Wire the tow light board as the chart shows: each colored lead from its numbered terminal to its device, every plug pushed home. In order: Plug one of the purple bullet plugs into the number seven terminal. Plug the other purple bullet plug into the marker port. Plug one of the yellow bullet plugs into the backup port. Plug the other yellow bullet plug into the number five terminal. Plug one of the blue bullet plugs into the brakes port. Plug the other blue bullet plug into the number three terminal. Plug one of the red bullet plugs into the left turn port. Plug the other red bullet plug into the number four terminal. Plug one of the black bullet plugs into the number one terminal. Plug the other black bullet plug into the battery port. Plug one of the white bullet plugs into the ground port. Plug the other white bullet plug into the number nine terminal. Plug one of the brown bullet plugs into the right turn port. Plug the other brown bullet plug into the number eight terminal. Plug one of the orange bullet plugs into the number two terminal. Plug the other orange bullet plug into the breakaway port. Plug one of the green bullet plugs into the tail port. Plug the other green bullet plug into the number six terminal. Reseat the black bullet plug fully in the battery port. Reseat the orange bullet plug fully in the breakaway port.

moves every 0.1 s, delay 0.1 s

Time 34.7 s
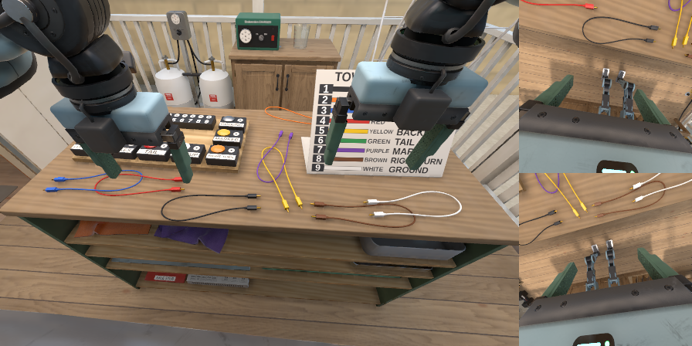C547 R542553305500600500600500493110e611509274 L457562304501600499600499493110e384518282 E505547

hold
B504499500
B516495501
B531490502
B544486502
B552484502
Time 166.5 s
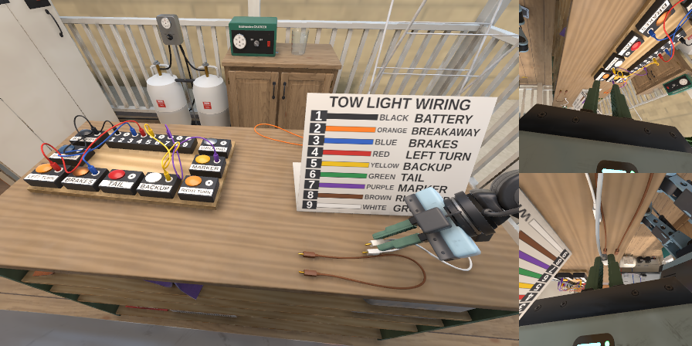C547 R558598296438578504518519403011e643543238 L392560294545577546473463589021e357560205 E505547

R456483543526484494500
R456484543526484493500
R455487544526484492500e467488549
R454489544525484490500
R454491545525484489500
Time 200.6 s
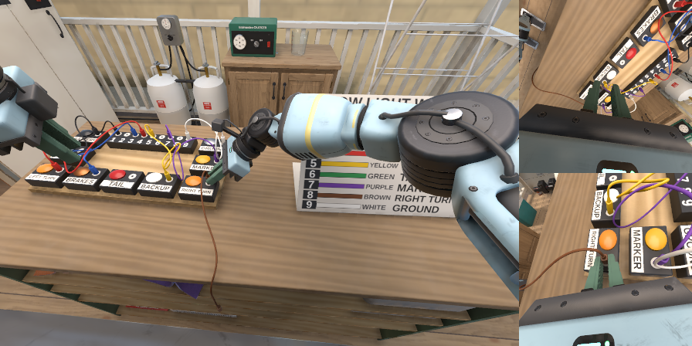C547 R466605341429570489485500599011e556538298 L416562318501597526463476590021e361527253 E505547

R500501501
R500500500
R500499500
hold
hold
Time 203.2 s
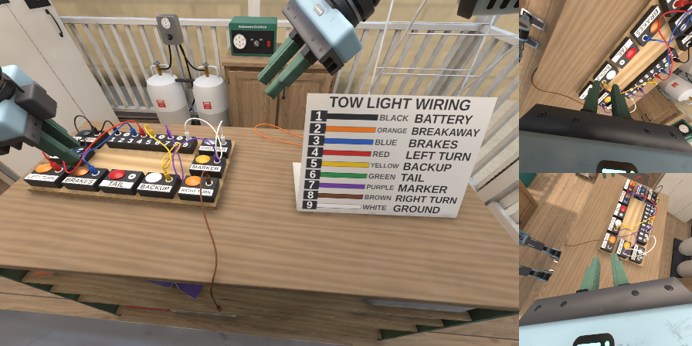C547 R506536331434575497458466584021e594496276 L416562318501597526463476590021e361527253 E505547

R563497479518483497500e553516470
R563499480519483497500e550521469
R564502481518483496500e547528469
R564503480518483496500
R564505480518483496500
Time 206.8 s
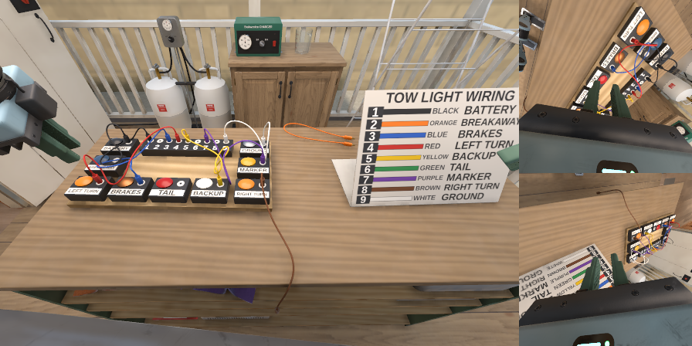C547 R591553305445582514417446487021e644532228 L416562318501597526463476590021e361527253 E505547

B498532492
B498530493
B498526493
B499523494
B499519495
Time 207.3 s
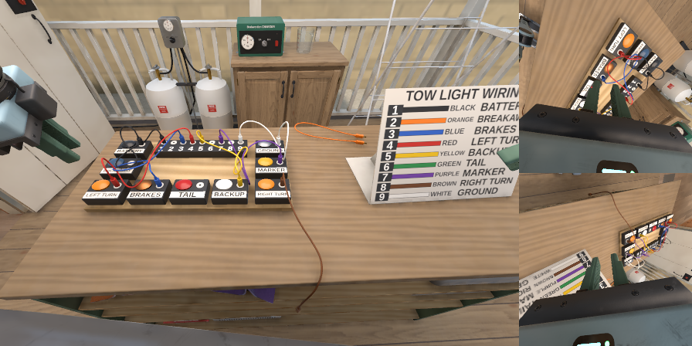C547 R591552305445582514417446487021e645532228 L416562318501597526463476590021e361527253 E505547

B499515496
B499512497
B499508498
hold
B500502499
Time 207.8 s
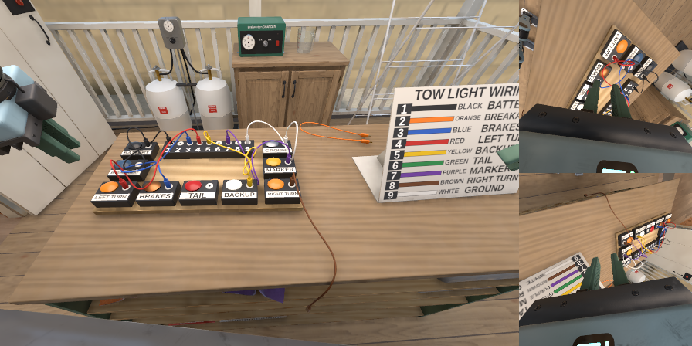C547 R591552305445582514417446487021e645532228 L416562318501597526463476590021e361527253 E505547

B499505499
B498510497
B497515496
B496519495
B495523494
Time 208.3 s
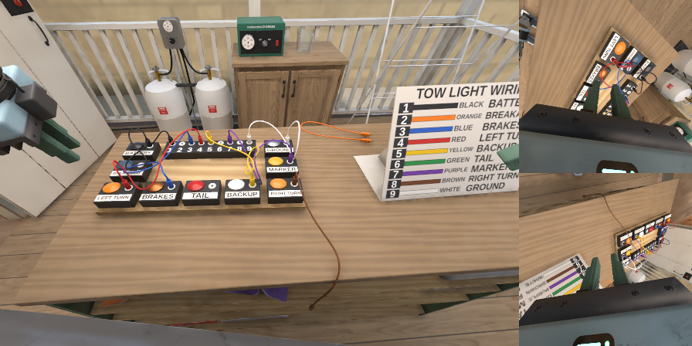C547 R591553305445582514417446487021e644532228 L416562318501597526463476590021e361527253 E505547

B494526493
B494529492
B494531492
B493534491
B492536490
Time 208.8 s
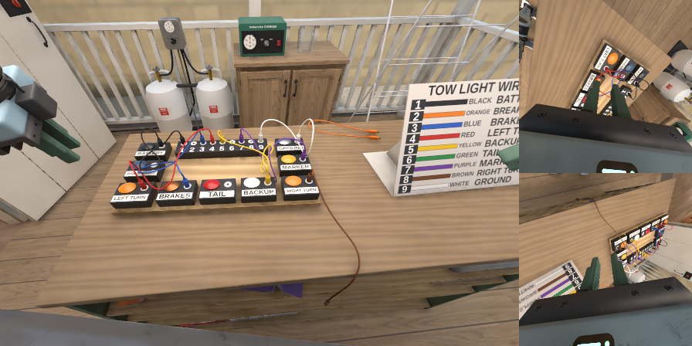C547 R591552305445582514417446487021e645532229 L416562318501597526463476590021e361527253 E505547

B492538489
B492538489
B492538490
B492538490
B492538490
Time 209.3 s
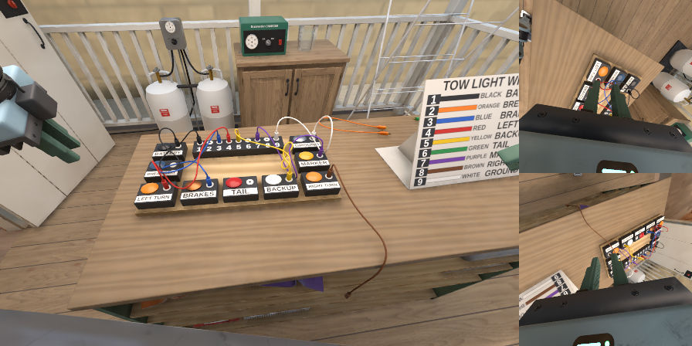C547 R591552305445582514417446487021e645532228 L416562318501597526463476590021e361527253 E505547

B493537490
B493536490
B493534491
B493530492
B494527493
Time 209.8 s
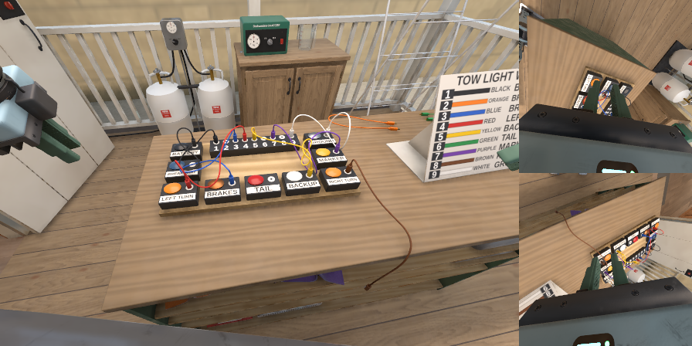C547 R591552305445582514417446487021e645532228 L416562318501597526463476590021e361527253 E505547

B495524493
B496521494
B497517495
B497513497
B498508498
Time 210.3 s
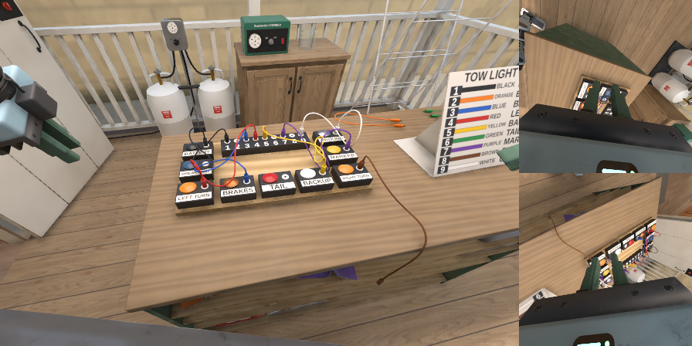C547 R591552305445582514417446487021e645532228 L416562318501597526463476590021e361527253 E505547

B499504499
hold
hold
hold
hold
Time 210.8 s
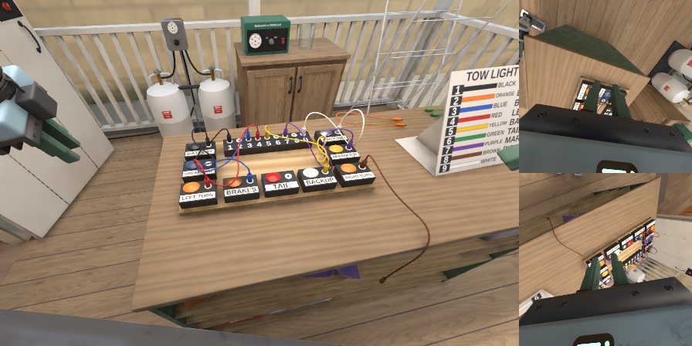C547 R591552305445582514417446487021e645532228 L416562318501597526463476590021e361527253 E505547

R502502498498508506505
R505505497496516514500
R509508495494523521500
R512509494492527525500
R513511493488528528500
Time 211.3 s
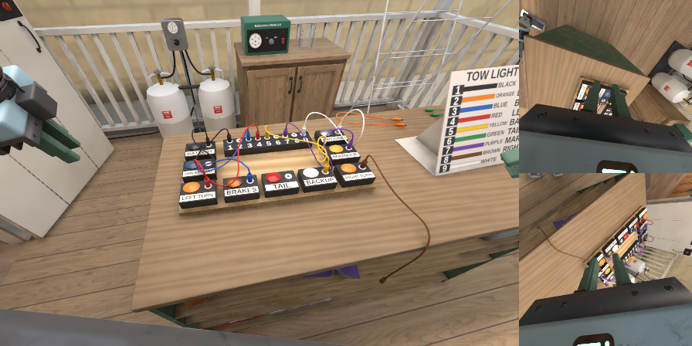C547 R593554304435572522427432506026e646537220 L416562318501597526463476590021e361527253 E505547

R513511493485526529500
R514512493481524528500
R515513492478522527500
R516514491475520525500e495513478
R517516490471518522500
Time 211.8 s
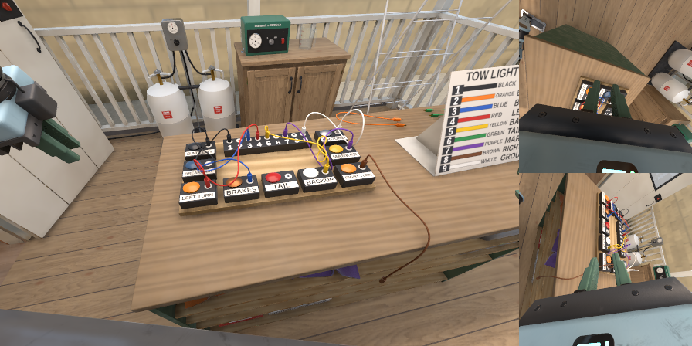C547 R600561299420545540482418554026e645547202 L416562318501597526463476590021e361527253 E505547

R517520489468516518500
R517527488466515515500
R517540489465515512500
R515553489466513509500e499499500
R512562492472511505500
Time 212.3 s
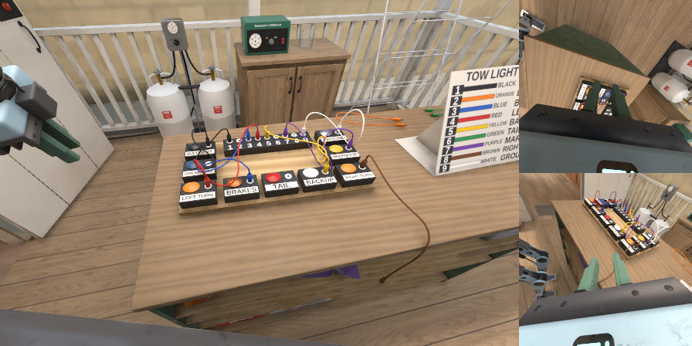C547 R609574293420543541526464590026e644548195 L416562318501597526463476590021e361527253 E505547

R510566495480508503500
R506568496487505501500
R504568498492504500500
R503568499495502500500
R501568500498501500500
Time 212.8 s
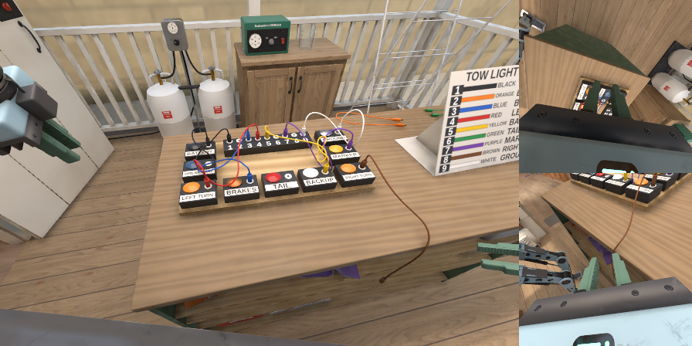C547 R614609290422552535540498592026e646547203 L416562318501597526463476590021e361527253 E505547

R499569502499501499500
R498568502
R495567503
R491567504
R486565507
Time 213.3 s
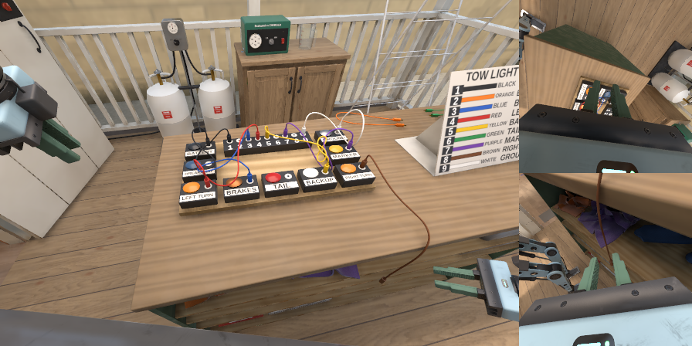C547 R613645290422552534541501591026e644553230 L416562318501597526463476590021e361527253 E505547

R481561509
R478547510
R480530510e486527509
R488514506e494513501
Re499503499
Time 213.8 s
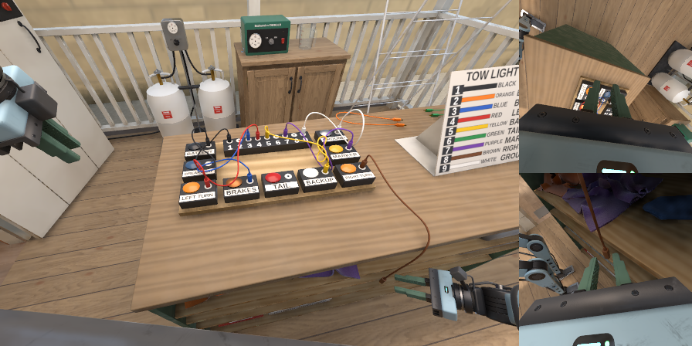C547 R604673294422552535541500591026e634575244 L416562318501597526463476590021e361527253 E505547

hold
hold
R500499501498499495500
R501498501496497490500
R501496501495496488500
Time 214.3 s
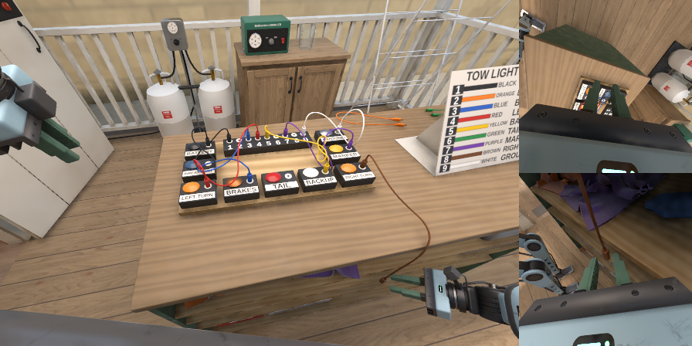C547 R602674295423555534540500591026e634574244 L416561318501597526463476590021e361527253 E505547

R500497500494496489500e506483501
R500497501494496489500
R500498501495496489500e503487501
R495504502
R491510503
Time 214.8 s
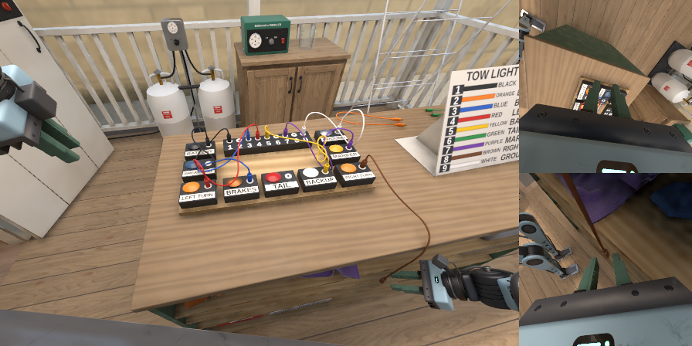C547 R603672296435573523534501594026e637565246 L416562318501597526463476590021e361527253 E505547

R491511503500500499500
R494506503
R497503501500500500500
hold
hold
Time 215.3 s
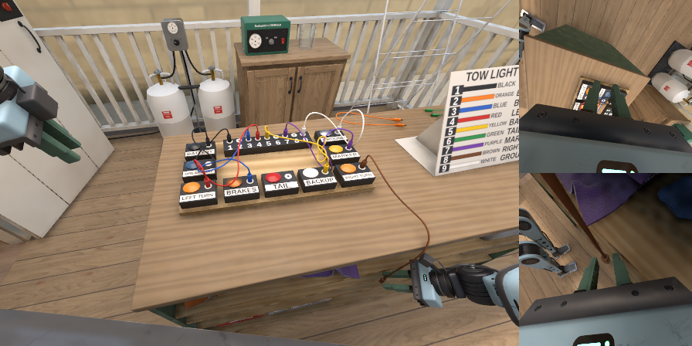C547 R599676297437574522533501594026e635568248 L416562318501597526463476590021e361527253 E505547

R500500500500500500474
hold
hold
hold
hold
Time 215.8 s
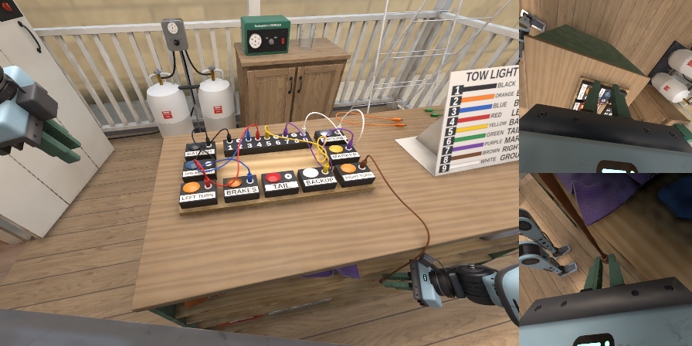C547 R599676297436574522533501594012e635568248 L416562318501597526463476590021e361527253 E505547

hold
R505496492
R511491484
R518481476500499500500
R520471473500497500500e517477469
R516461478500496500500e517475463
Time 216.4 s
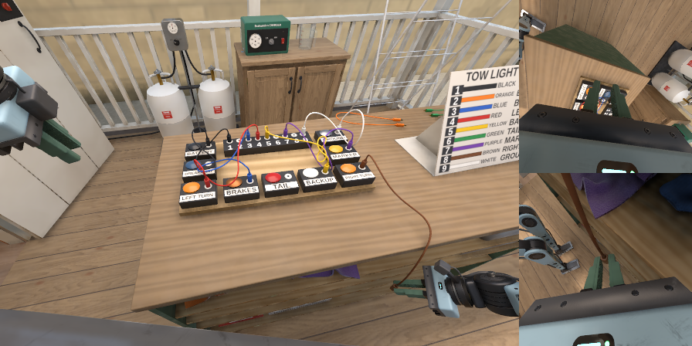C547 R605670290437574521532500595012e639564242 L416562318501597526463476590021e361527253 E505547

R509455485500495501500e513475465
R504445491500493501500e511475463
R502436495500491501500
R501434495499490500500
R501431497500490500500
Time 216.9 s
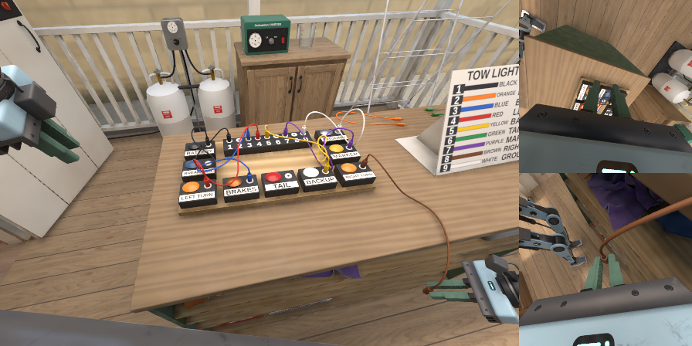C547 R609641283434574514521500598012e646550221 L416561318501597526463476590021e361527253 E505547

R499432497500490501500
R499434498499491501500
R499438499499492501500
R497445501500494501500
R493454507500498501500
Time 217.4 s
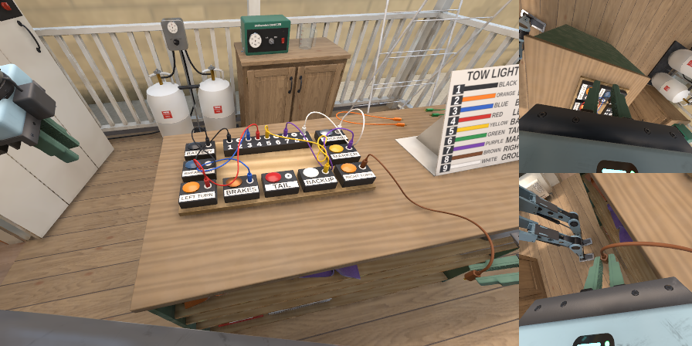C547 R609607282434575504506501600012e646545207 L416561318501597526463476590021e361527253 E505547

R489462514500502500500
R484469523500504500500
R479473530500506500500
R473476539500508500500
R468479545500510500500
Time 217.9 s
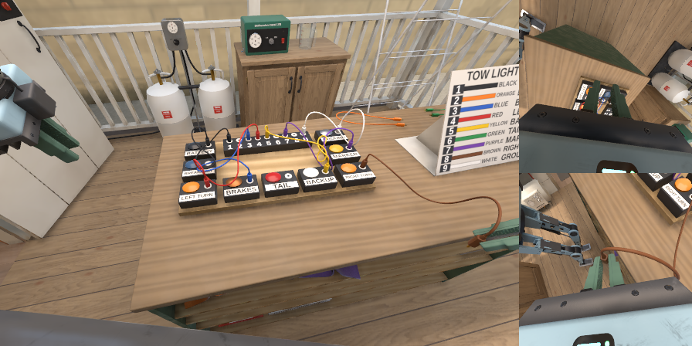C547 R601589293435575508512500599012e646543212 L416561318501597526463476590021e361527253 E505547

R465482550500511499500e498492542
R463485553500512499500
R462488555500512500500
R462493555500512500500
R462494555501512500500
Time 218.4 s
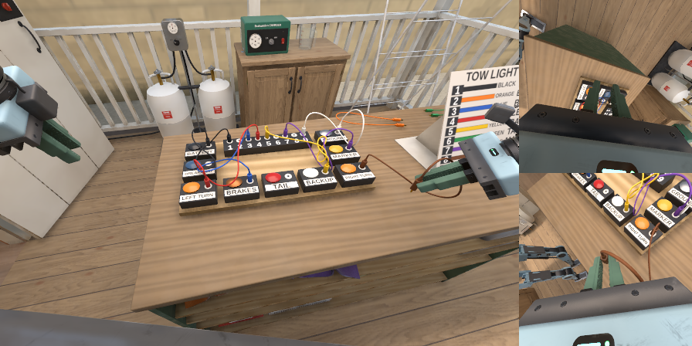C547 R582582321438576521532501595012e644540236 L416562318501597526463476590021e361527253 E505547

R462494556501513500500e478491551
R462496556501513500500e474486549
R462498557501513501500e469486549
R463500557502513501500
R463502557502512501500
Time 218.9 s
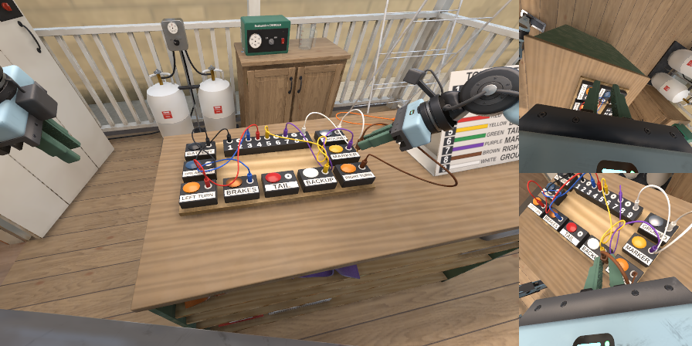C547 R561580351444575535553500585012e631535262 L416562318501597526463476590021e361527253 E505547

R463505556502512501500
R464508555501513501500
R466511552501512502500
R468513549502511502500
R473518543502509501500
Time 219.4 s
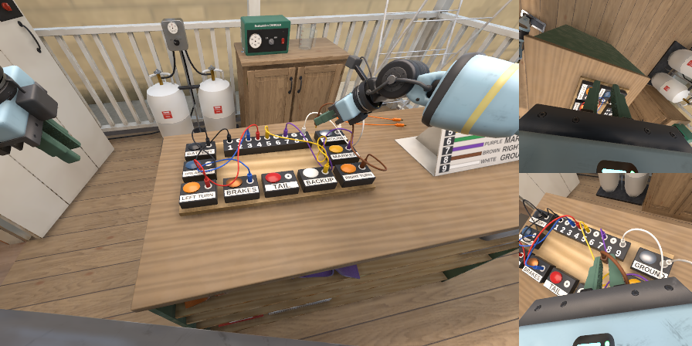C547 R541583380451573548570500572012e607534285 L416562318501597526463476590021e361527253 E505547

R478521536502508501500
R484526527502506501500
R489528519501505501500
R495526511
R499520505
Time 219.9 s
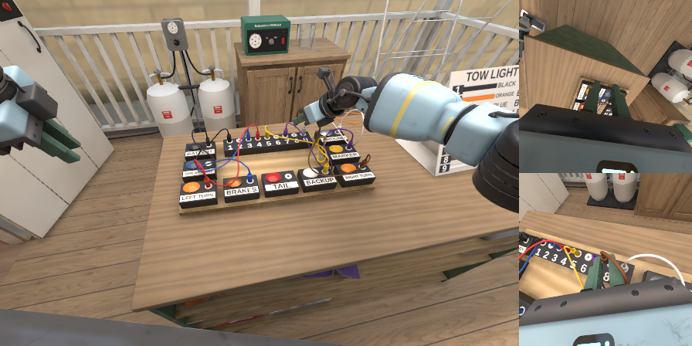C547 R531595395455571555577500563012e586543294 L416562318501597526463476590021e361527253 E505547

R501511502
R501504500
hold
hold
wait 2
R502504501
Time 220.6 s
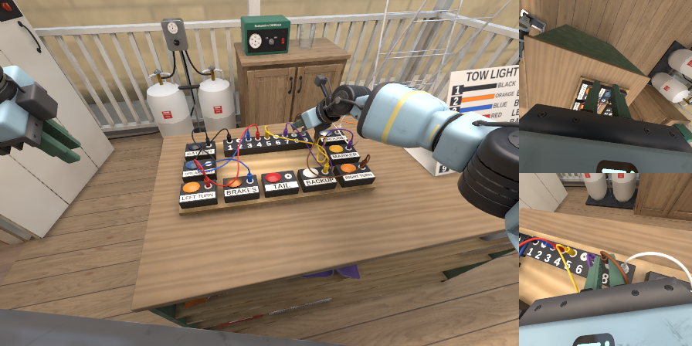C547 R531599395455571555578500563012e584547295 L416562318501597526463476590021e361527253 E505547

R503508501
R502508501
R501506500
R500505500
R500505500
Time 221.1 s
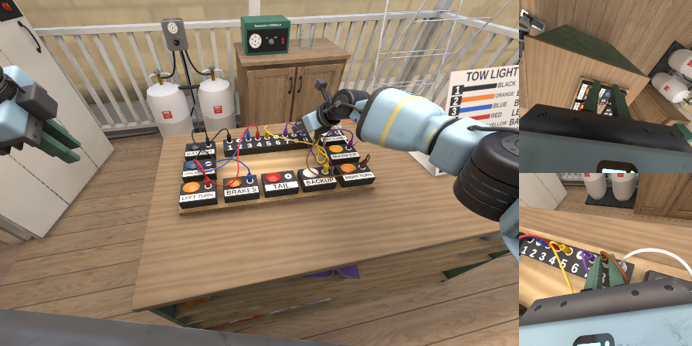C547 R531602396455571555577500563012e583549295 L416562318501597526463476590021e361527253 E505547

R500504500
R500505500
R501505501
hold
hold
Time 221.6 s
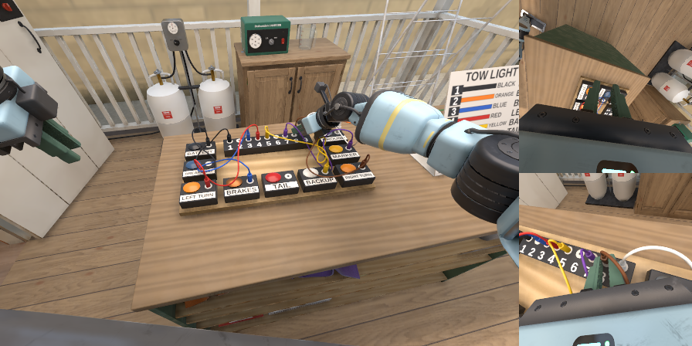C547 R531603396455570555577500563012e583550295 L416562318501597526463476590021e361527253 E505547

R501506501
R501509501
R501511501
R501512501
R501515501
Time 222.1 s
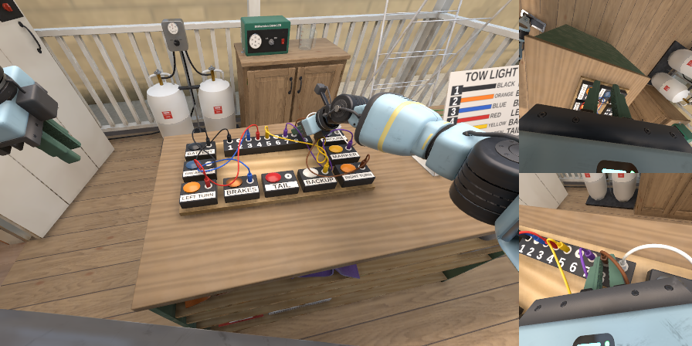C547 R531604396454570555577500563012e583551295 L416562318501597526463476590021e361527253 E505547

R501517501
hold
R502513501
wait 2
R501507501
R501501501
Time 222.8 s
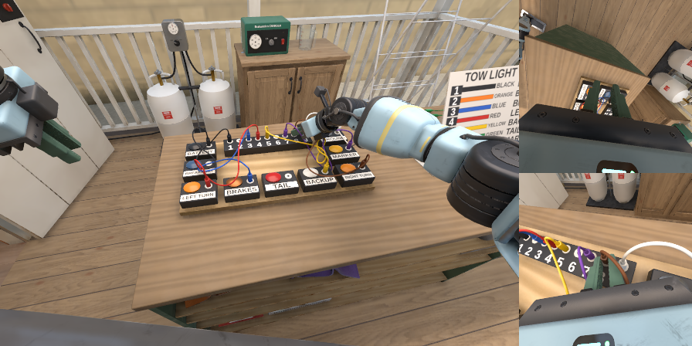C547 R531606396454569556577500563012e583552296 L416562318501597526463476590021e361527254 E505547

R501500501
hold
hold
hold
R502500501500501499510 L500500500500500500505
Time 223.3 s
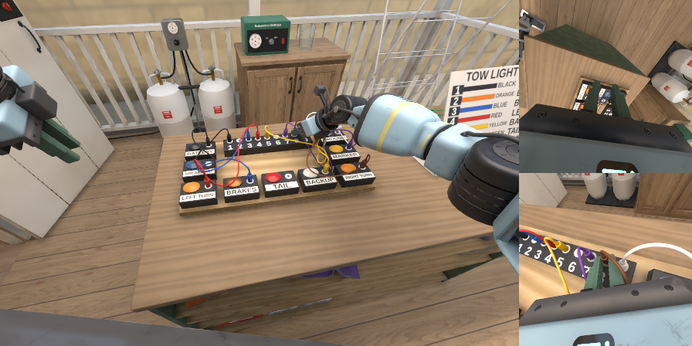C547 R531605396455570555577500563012e582551295 L416562318501597526463476590021e361527253 E505547

R502500501500501499509
hold
hold
R501499499
R504492495
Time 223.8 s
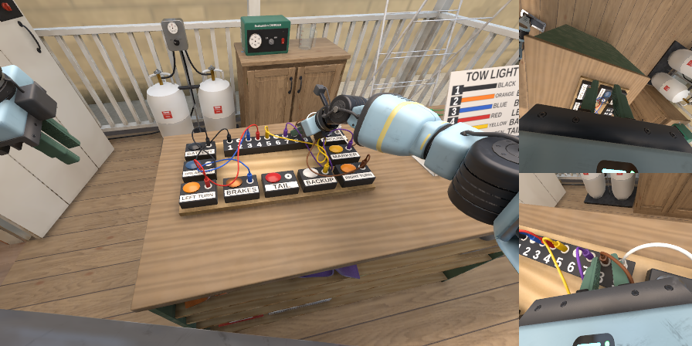C547 R532605396456571555578500563021e582551295 L416562318501597526463476590026e361527253 E505547

R509485489
R513478484
R514475482
R512475485
R510477487
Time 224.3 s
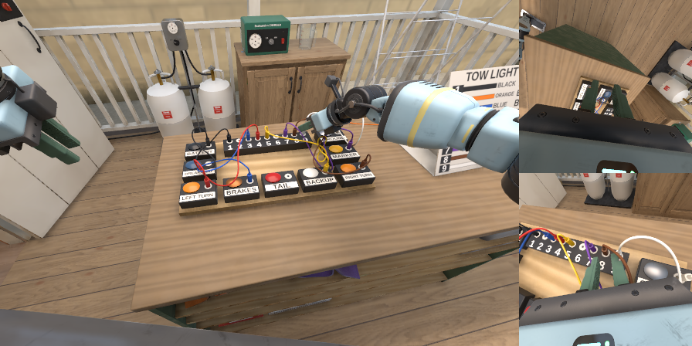C547 R537595389456571556578499563021e594542292 L416562318501597526463476590026e361527253 E505547

R507478491 L500501501
R505478493500499500500
R503481495
R502482496500498499500
R505483492501495497500
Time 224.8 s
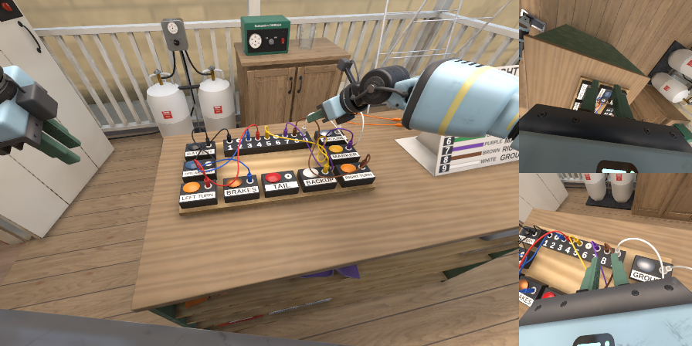C547 R540584385456571555577499563021e601535288 L416562318501597526463476590026e361527253 E505547

R508485487502492496500
R512486481503489494500
R516487476504486492500e522490484
R519488471504484491500
R520490468505482490500
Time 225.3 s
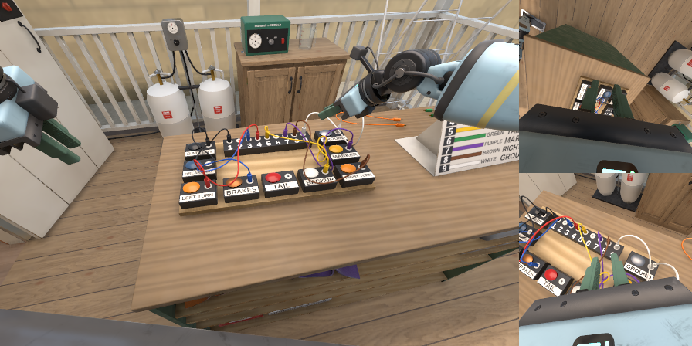C547 R546576376453573550563488576021e609530283 L416562318501597526463476590026e361527253 E505547

R522491465506479489500
R524491462506477489500 L498500499500500499500
R525492460506476490500 L486499497501499496500
R526492459507476490500 L471499494503498491500
R527491456507475491500 L455499491504498486500
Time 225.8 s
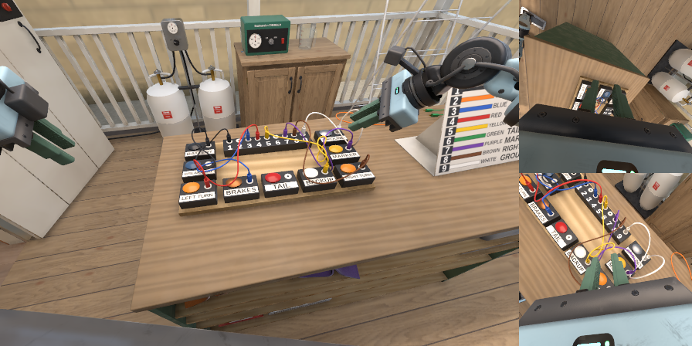C547 R559571356450577539524469592021e624529270 L412562317505596527461477589026e359529250 E505547

R527491455507475491500 L445499489504498483500
R529491454507475492500 L441499489503497482500
R531491453508476493500 L440498489503497482500
R532491451508476494500 L441498489503498483500
R533490449508475494500 L441499488503498482500
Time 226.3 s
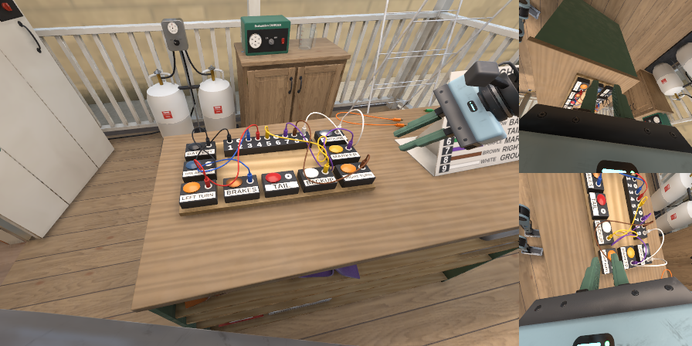C547 R575566331447580527478455587021e637532251 L382561311533588535450485585026e354546226 E505547

R534489448507475494500 L441498488502498481500
R534490449507477495500 L442498489501498482500
R528492458506481497500 L453498491501498485500
R520494470504486498500 L467499494501499489500
R511497484 L483499498
